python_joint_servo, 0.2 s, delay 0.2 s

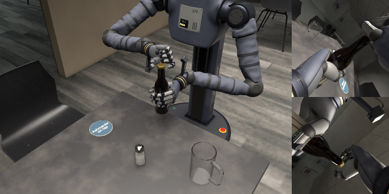R joints 55 27 -71 115 -6 -15 -27, 519 123 278, 87 47 14, -48 88 5, 31, tips 15 15 124, 15 79 126, 6 43 73, -10 40 66, -22 39 60. L joints 9 28 -46 120 125 56 -19, 537 94 147, 81 -59 -1, -59 -81 -5, 15, tips 15 -28 122, 21 -64 123, 4 -53 124, -12 -56 119, -28 -73 108. Torso joints 593. Camera 1232 648 787, -61 -52 -59, -63 77 -3
right.servo_j([0.966, 0.464, -1.236, 2.002, -0.107, -0.259, -0.466])
right.gripper.move(0.031)
right.move_thumb(0.015, 0.015, 0.124)
right.move_index(0.015, 0.079, 0.126)
right.move_middle(0.006, 0.043, 0.073)
right.move_ring(-0.010, 0.040, 0.066)
right.move_little(-0.022, 0.039, 0.060)
left.servo_j([0.162, 0.486, -0.804, 2.094, 2.183, 0.975, -0.335])
left.gripper.move(0.015)
left.move_thumb(0.015, -0.028, 0.122)
left.move_index(0.021, -0.064, 0.123)
left.move_middle(0.004, -0.053, 0.124)
left.move_ring(-0.012, -0.056, 0.119)
left.move_little(-0.028, -0.073, 0.108)
torso.move(0.593)

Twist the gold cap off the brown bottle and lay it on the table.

right.servo_j([0.979, 0.450, -1.239, 1.972, -0.102, -0.248, -0.464])
right.gripper.move(0.029)
right.move_thumb(0.015, 0.016, 0.124)
right.move_index(0.015, 0.077, 0.126)
right.move_middle(0.006, 0.044, 0.074)
right.move_little(-0.021, 0.039, 0.060)
left.servo_j([0.164, 0.487, -0.805, 2.100, 2.186, 0.978, -0.347])
left.gripper.move(0.001)
left.move_thumb(0.018, -0.059, 0.111)
left.move_index(0.021, -0.052, 0.120)
left.move_middle(0.004, -0.051, 0.123)
left.move_ring(-0.012, -0.054, 0.119)
left.move_little(-0.028, -0.071, 0.109)
